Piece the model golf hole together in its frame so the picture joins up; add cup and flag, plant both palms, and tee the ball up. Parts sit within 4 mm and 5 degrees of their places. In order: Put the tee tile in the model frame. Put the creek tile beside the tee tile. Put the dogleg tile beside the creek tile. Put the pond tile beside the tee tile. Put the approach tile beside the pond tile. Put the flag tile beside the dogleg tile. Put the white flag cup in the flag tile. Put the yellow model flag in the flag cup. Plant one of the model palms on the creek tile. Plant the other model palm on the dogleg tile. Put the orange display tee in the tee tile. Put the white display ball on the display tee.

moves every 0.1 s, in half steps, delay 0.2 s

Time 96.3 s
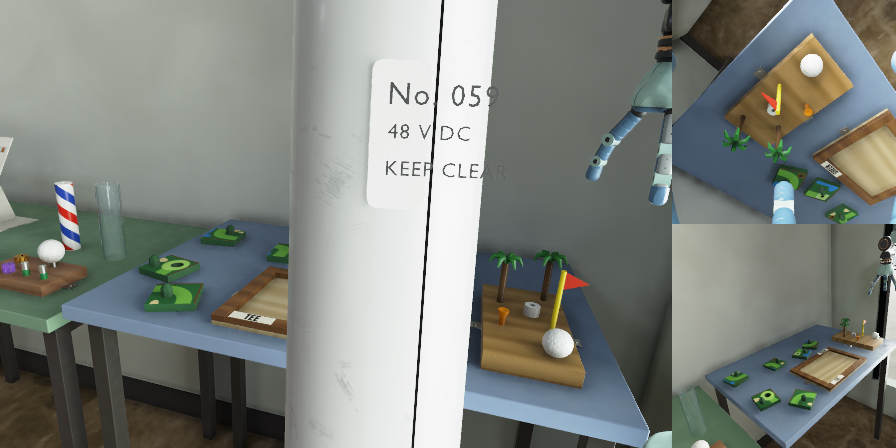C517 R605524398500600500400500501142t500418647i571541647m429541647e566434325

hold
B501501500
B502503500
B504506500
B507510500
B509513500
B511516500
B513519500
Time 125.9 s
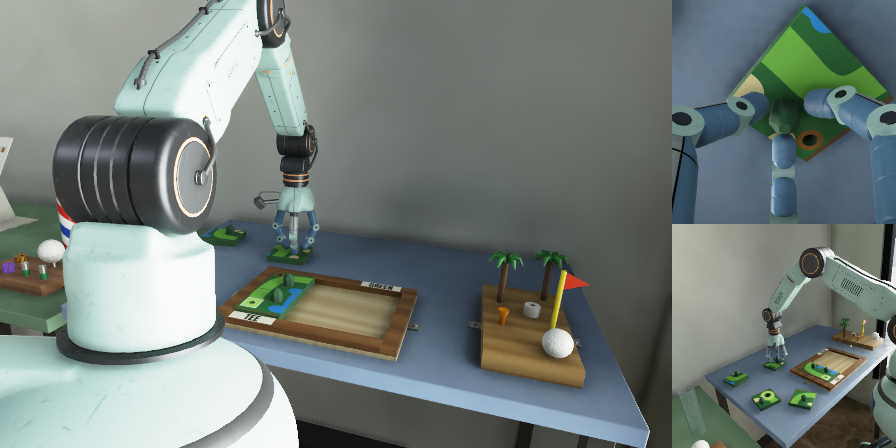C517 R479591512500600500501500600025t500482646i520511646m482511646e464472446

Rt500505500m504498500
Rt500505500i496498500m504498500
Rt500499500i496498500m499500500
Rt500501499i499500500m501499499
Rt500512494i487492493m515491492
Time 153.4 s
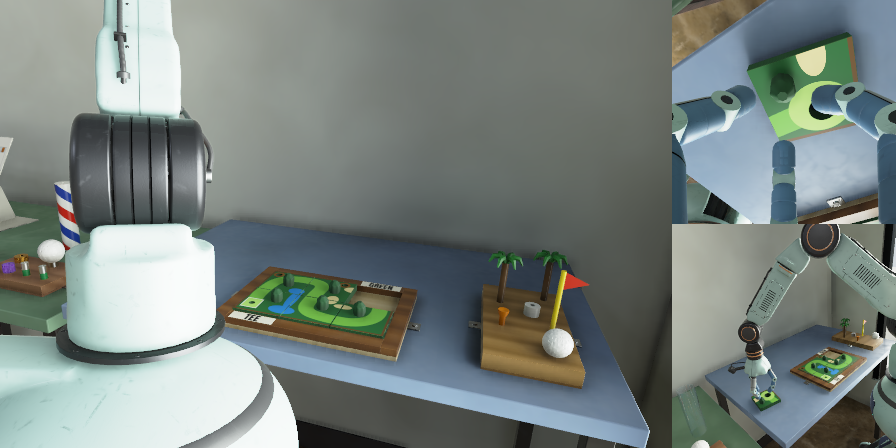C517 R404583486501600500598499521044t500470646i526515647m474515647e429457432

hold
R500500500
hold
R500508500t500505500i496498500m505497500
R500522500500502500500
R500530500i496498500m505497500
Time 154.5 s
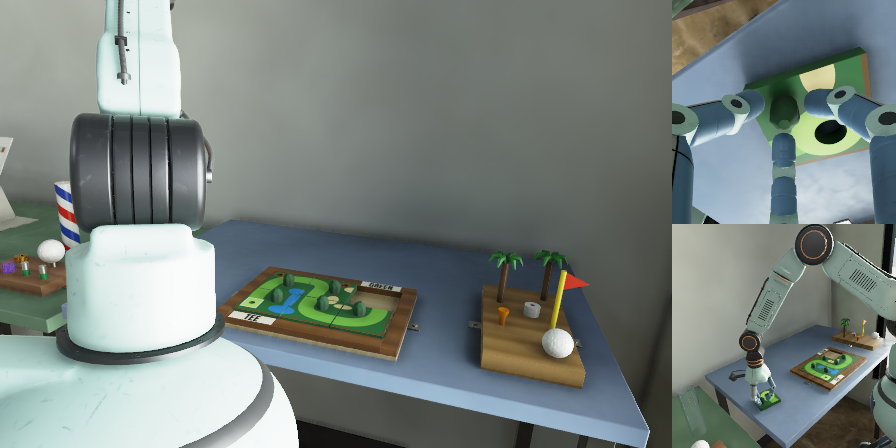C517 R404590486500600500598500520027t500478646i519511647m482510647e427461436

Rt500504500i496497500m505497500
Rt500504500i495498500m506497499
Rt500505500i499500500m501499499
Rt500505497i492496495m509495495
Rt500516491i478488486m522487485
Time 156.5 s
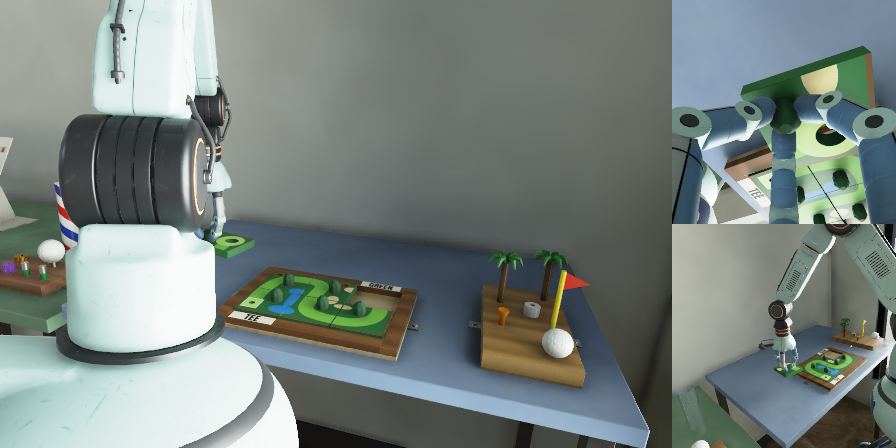C517 R443571472499600500596501527013t500485645i514508646m489507646e448441417

R599494467499496498500
R597496468499494498500
R596500466
R599502467499496498500
R599504467499496498500
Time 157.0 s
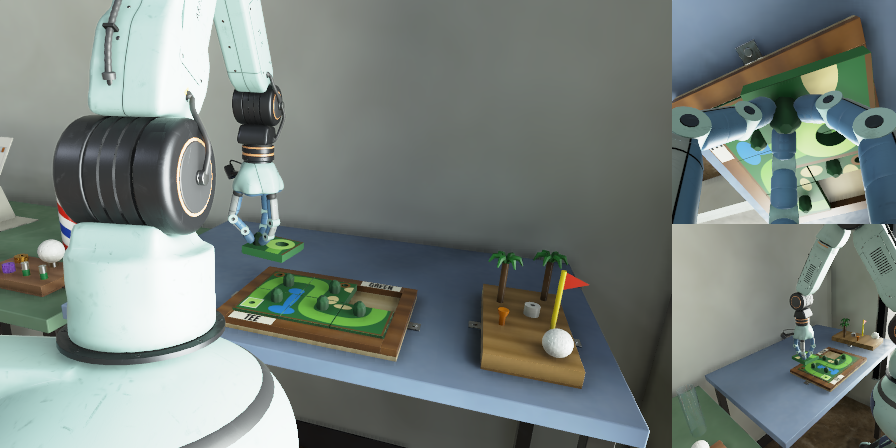C517 R470570463499600500595501531013t500485645i514508646m489507646e457439411

R599508467500494500500
R599512467
R597516468501496497500
R594522467501494497500t500524485i466481472m534482471
R589528469499494498500
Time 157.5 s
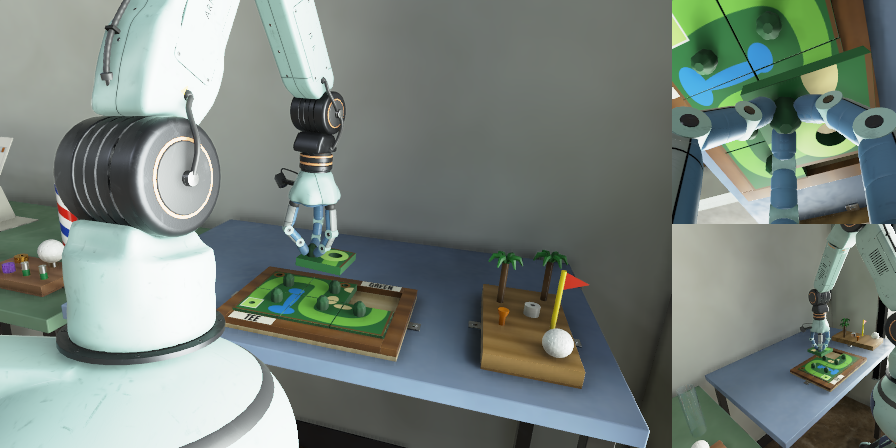C517 R497572454499600501593501535013t500485645i514508646m489507646e468440411

R574534475499496498500
R554538483
R530540490499498498500
R511530496
R502514499
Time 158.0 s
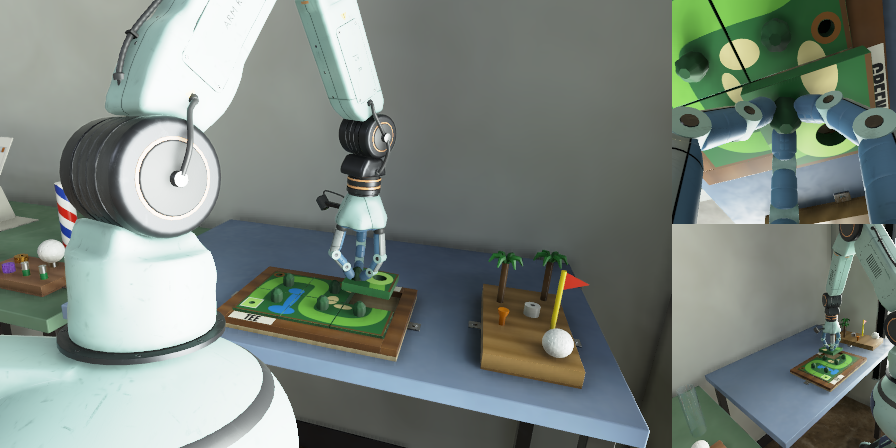C517 R514582448499600500592501539013t500485645i514508646m489507646e480446415

R500502500
hold
hold
R499502498500500494500
R500502496503500490500
R499502498
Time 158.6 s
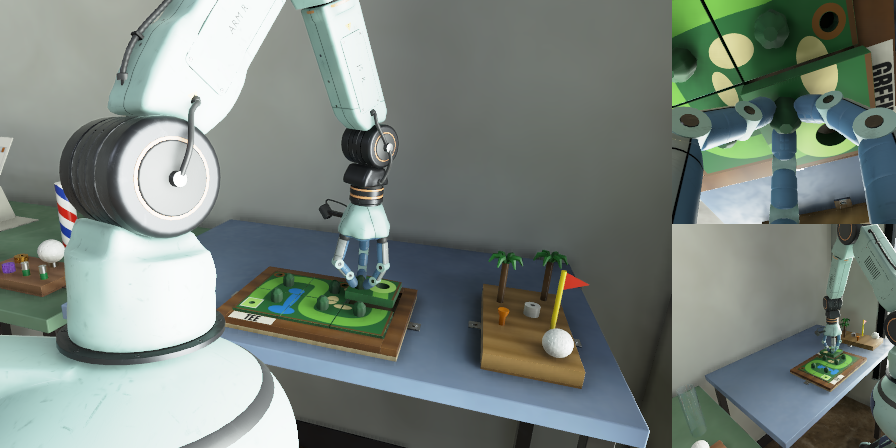C517 R515584448500600500592500539013t500485645i514508646m489507646e481447416

R499504498
R500508500
R500510500
R500512500
R500516500
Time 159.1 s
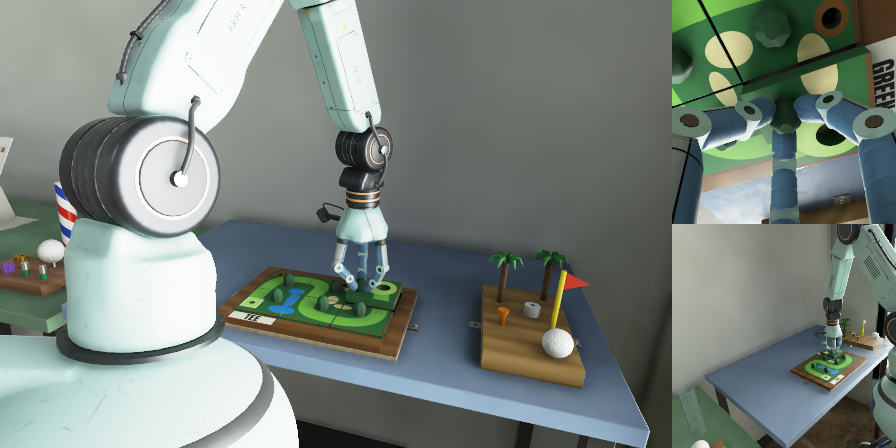C517 R515585447504600502592496539013t500485645i514508646m489507646e481448417

R500514500
R500512500499498498500
R500508500
R497506499500500500500
hold
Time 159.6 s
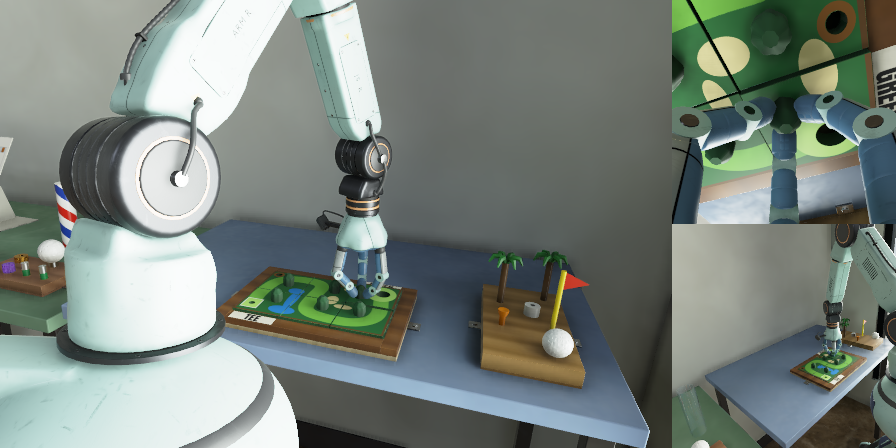C517 R515589447504600501592496540013t500485645i514508646m489507646e482450419

R500502500
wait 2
Rt500513493i481489488m519490488
R500500500t500501500i499500500m501500500
Rt500498500i502501500m498501500
Rt500496500i503502500m497502500
Rt500489500i508505500m489506500
R500498500t500481501i515509500m481511500
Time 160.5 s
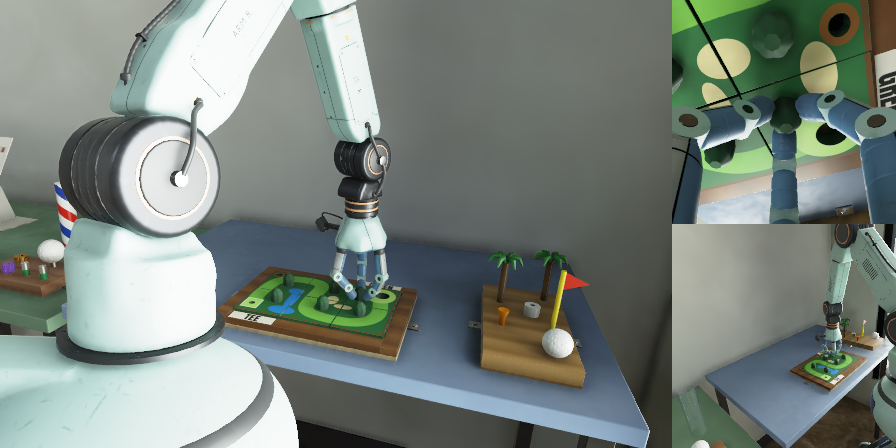C517 R515589447504600501592496540019t500483645i517510646m486508647e482450419

R500480500t500486501i512507500m486508500
R504460499t500493501i507504500
R520442496501500502500m498501500
R538432493
R563436490501500502500
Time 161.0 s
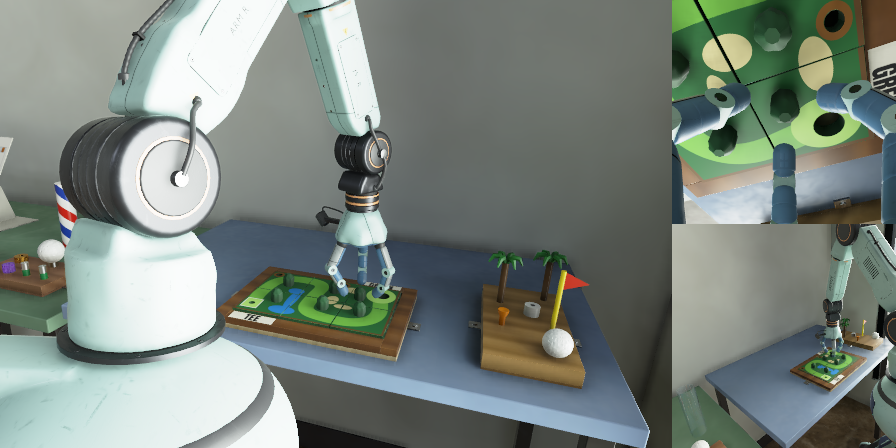C517 R515583447504600501592496540052t500466647i529517646m471517647e480445414

R584444488501500502500
R595454486501500502500
R601464484501500502500
R601472484501500502500
R603478483501500502500
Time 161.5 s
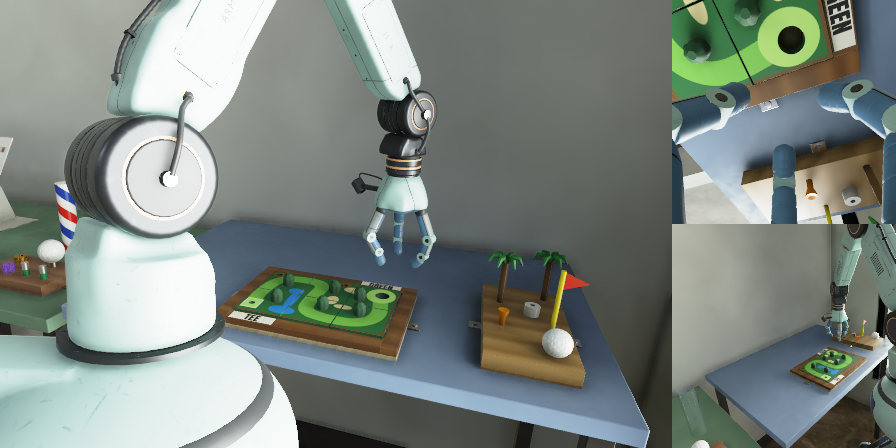C517 R536567444502600503592498540052t500466647i529517646m470517647e485444407

R603484483
R607486483501500502500
R606490484
R605492482503500501500
R605498482
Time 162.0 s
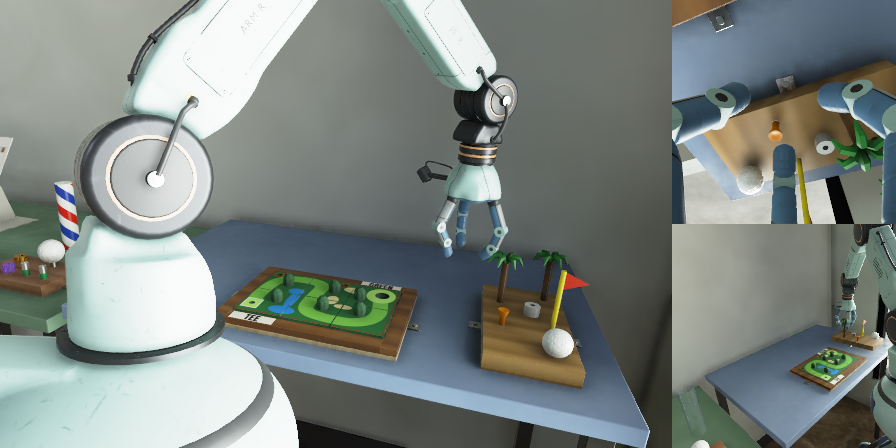C517 R564562439499600503592500540052t500466647i529517646m470517647e502453406

R601506484502498499500
R577526489
R551546493501500502500
R523552497
R508548499
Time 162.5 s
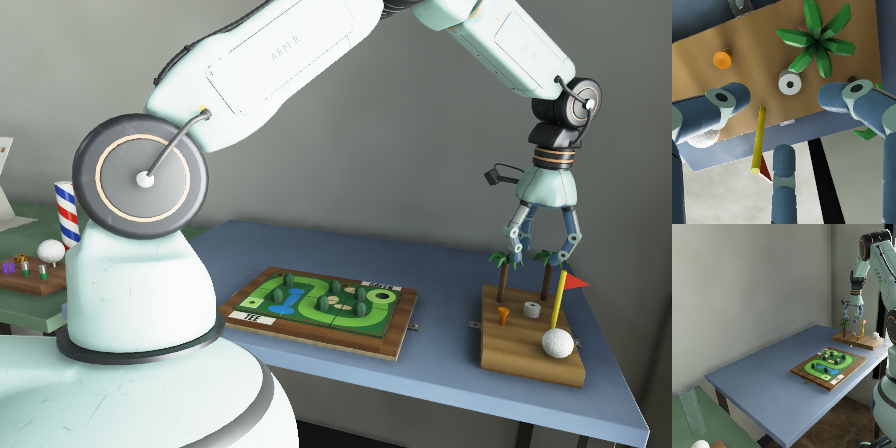C517 R589565435497600505591501540052t500466647i529517646m470517647e518468405

R500526500
hold
R498500501
hold
hold
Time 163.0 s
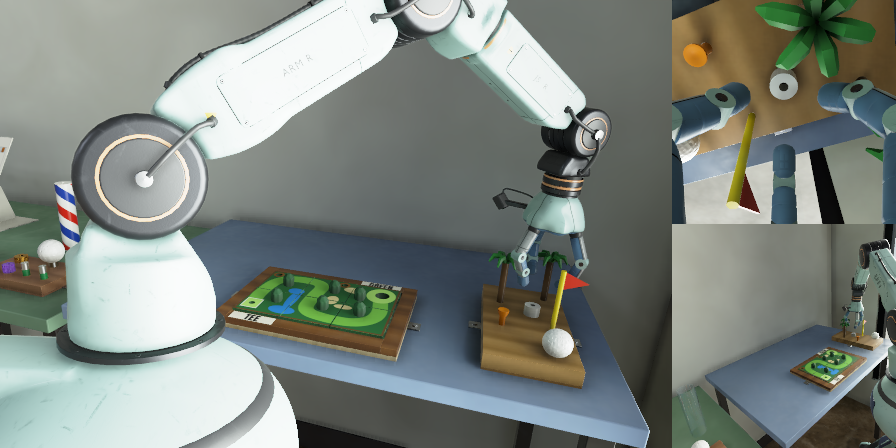C517 R591573435497600505592501540052t500466647i529517646m470517647e520471405

hold
R500526500502500499500t500505500i496498500m504497500
R500552500
R498558501t500505500i496498500m504497500
R498550501t500505500i496498500m505498500
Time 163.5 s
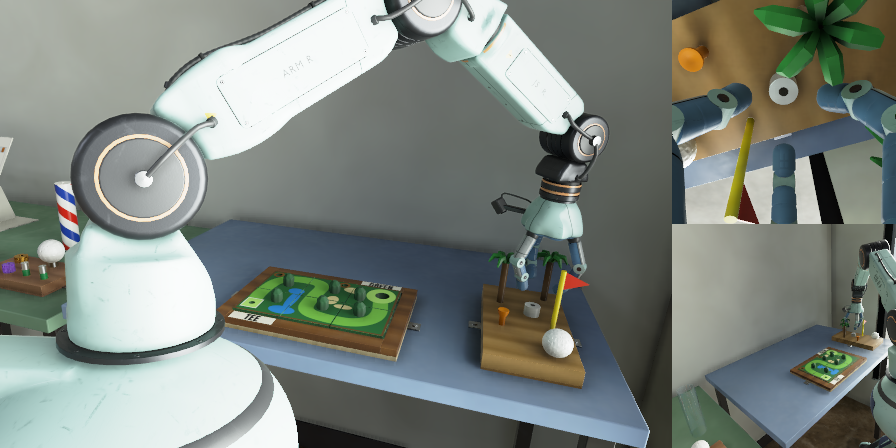C517 R591580435497600506592501540045t500470647i526516646m473515647e522474406

R498532501t500505500i496498500m505498500
R499518503t500505500i496498500m505498500
Rt500505500i496498500m504497500
R500502500t500505500i496498500m504497500
Rt500505500i496497500m504497500
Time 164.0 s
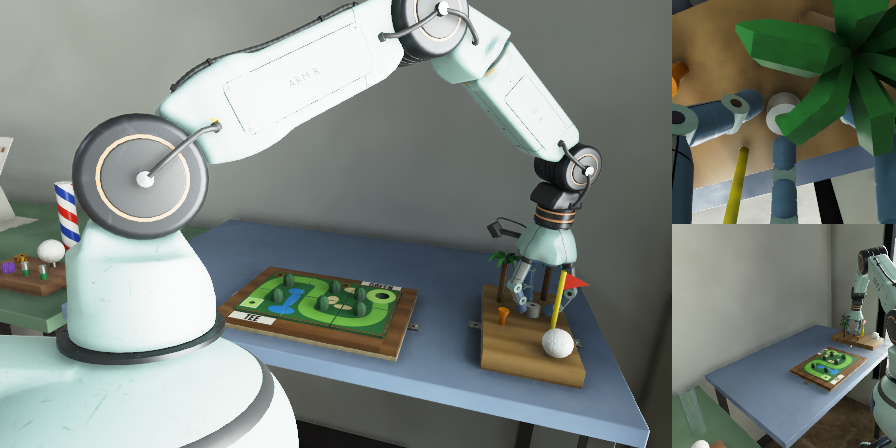C517 R591586435497600506592500540032t500477647i522513646m479512647e523477407

Rt500505500i496497500m505497500
Rt500505500i496497500m505497500
Rt500501500i496498500m501500500
Rt500506497i493496497m508495496
Rt500517490i480488487m522487486
Rt500526484i470483477m531482476
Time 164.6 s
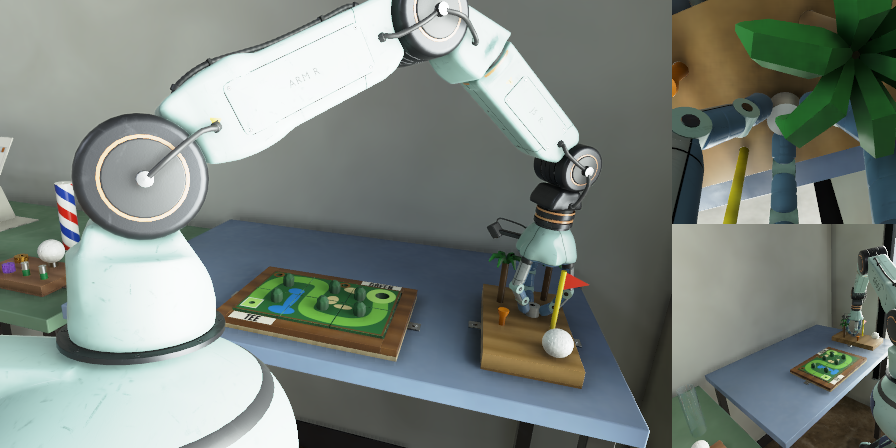C517 R591586435497600506592500540022t500482647i517510647m483510647e523477407

Rt500524486i472484479
R500496500i473485481
R500480500
R501458497500502500500
R503434497502508499500
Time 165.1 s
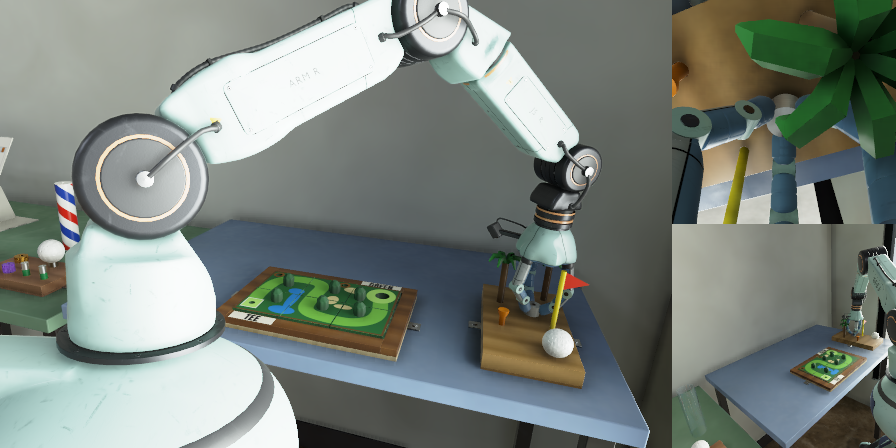C517 R591586435497600506592500540018t500485646i515509645m484509646e523476407

R498418494502516499500
R472420490503526501500
R442436484504532500500
R414458485504536500500t500524486i472485480m532481475
R398478487504538500500t500526484i469483477m534480472
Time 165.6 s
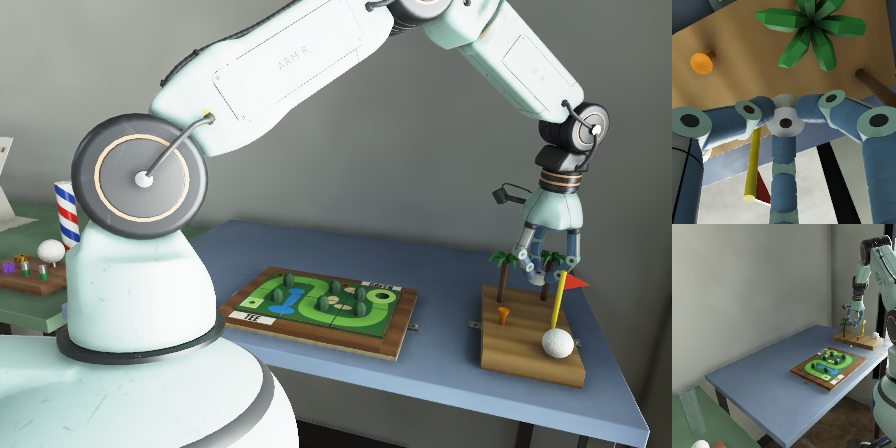C517 R587567433499600508597499526018t500485646i515509645m484509646e513461403

R393492497505536502500
R393500506503536503500
R394510516503536503500
R396516526506536504500
R403522536506536504500
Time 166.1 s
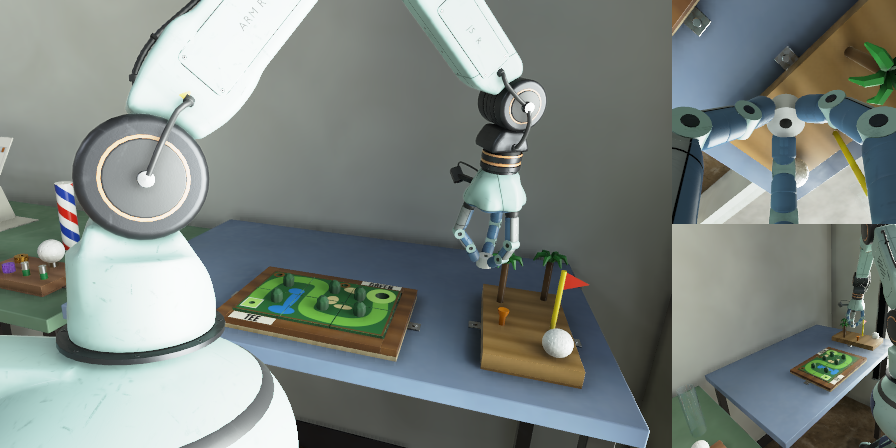C517 R556564433503599513599499488018t500485645i515509645m484509646e493445401

R408528545504536505500
R415538551504536505500
R424548554506538504500
R441556547506538504500
R458560536506534504500
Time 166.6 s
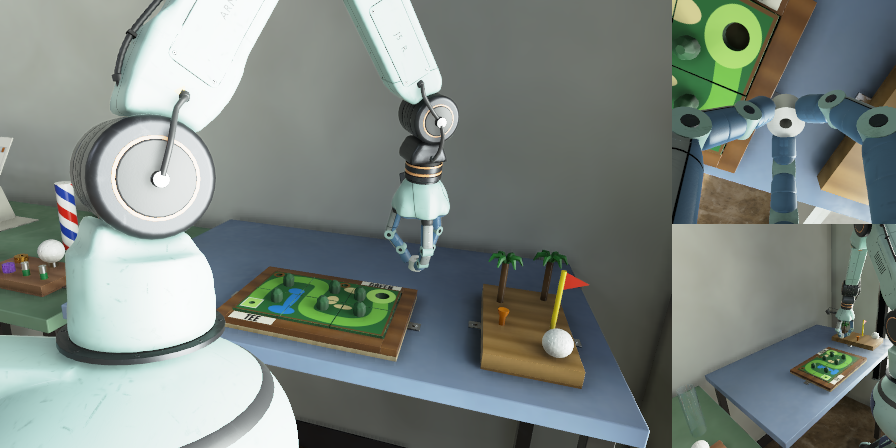C517 R534572444505599516590503458018t500485645i515509645m484509646e484443407

R478556520503524503500i469484477m534479471
R492546507503514501500
R496526501503508501500
hold
R500500500
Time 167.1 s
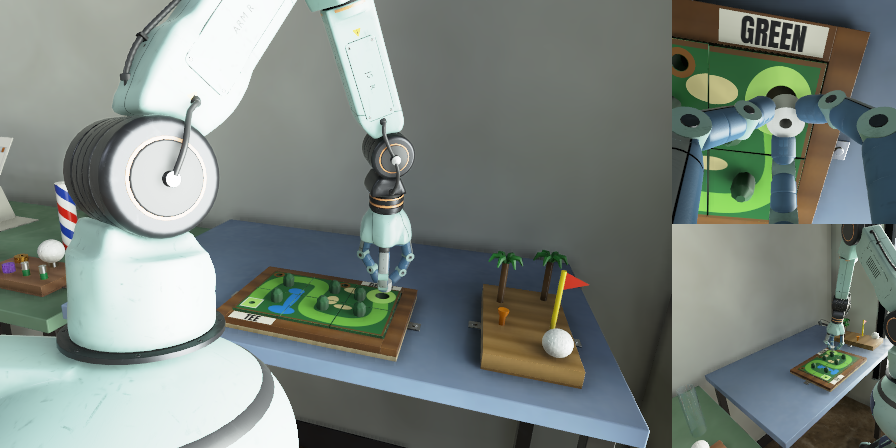C517 R526586451506598518578507437018t500485646i515509645m484509646e487449415

hold
hold
R499502503498500501500
R500506504496500501500
R500508504
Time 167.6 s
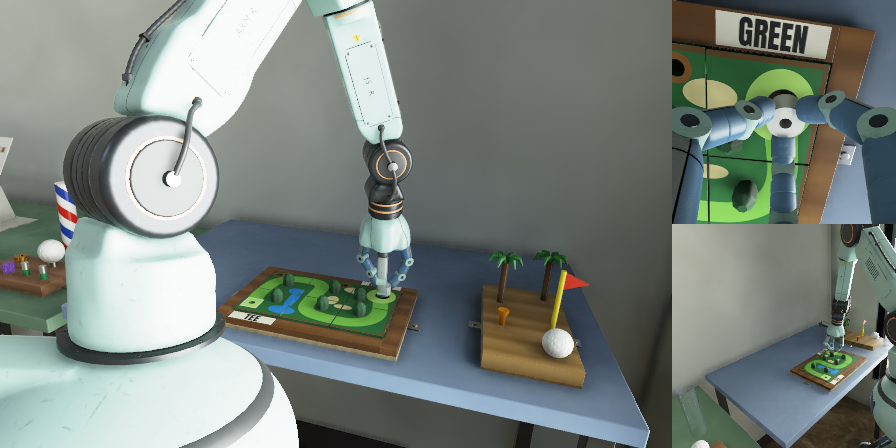C517 R525587451506598518577507437018t500485646i515509645m484509646e487449415

R501506502
R499504498498500501500
R499502496496500501500
R499502503491500504500
R500504506483500507500
